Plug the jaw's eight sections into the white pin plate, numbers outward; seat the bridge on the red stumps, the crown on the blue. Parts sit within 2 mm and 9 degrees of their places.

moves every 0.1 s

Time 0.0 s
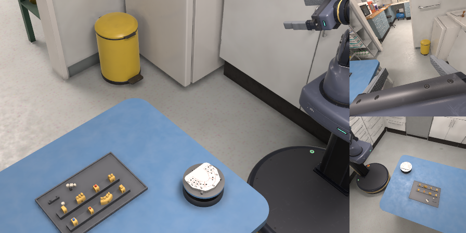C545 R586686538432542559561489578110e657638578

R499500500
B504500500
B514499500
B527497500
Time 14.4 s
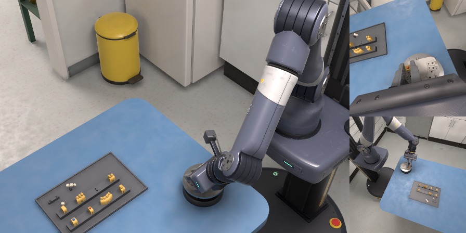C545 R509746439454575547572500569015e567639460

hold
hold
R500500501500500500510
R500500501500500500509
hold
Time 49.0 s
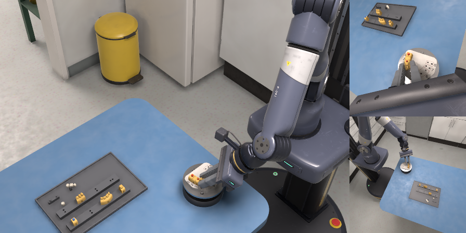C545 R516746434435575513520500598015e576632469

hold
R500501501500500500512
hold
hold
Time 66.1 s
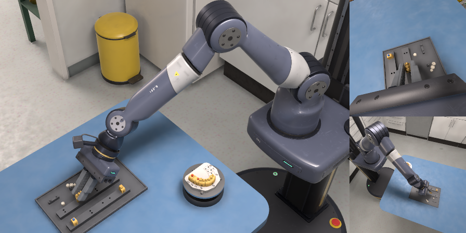C545 R436753429447572455434499575016e528656478

R502480500
R511476502501497501500
R521475504502493501500
R533476505503489500500
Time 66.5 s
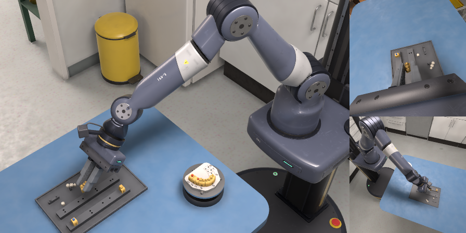C545 R442743430450572453429496570016e533650480

R543479506504485500500
R550482507504483500500
R553486508504482499500
R553490508503482498500
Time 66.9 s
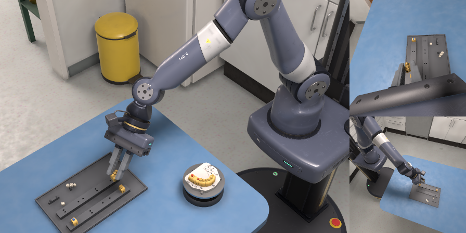C545 R463736433462576446414493550016e546639485

R553492508502481499500
R554494507502481499500
R554496507501481499500
R554498507500481499500
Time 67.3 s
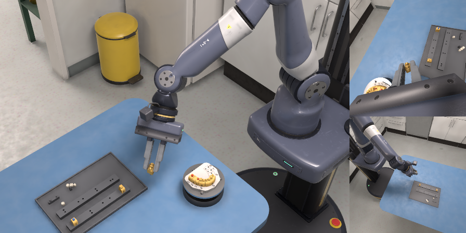C545 R486734436479577440403492524016e557632490

R554499508499481499500
R555500508498481498500
R554501508497482498500
R549503507497484498500
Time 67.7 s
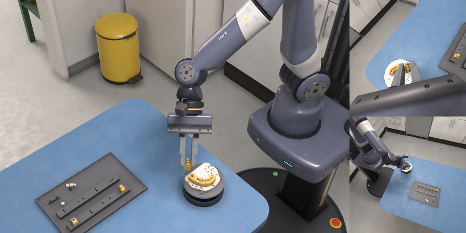C545 R510734439497575434400494498016e566629494

R544505506496486497500
R535507505497488496500
R525507504498492497500
R514505503499496498500
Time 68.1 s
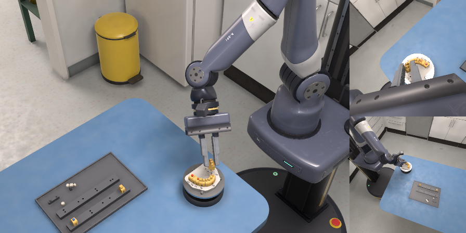C545 R524737441510573432401498483016e568628495

R505502501
hold
hold
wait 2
R499500501
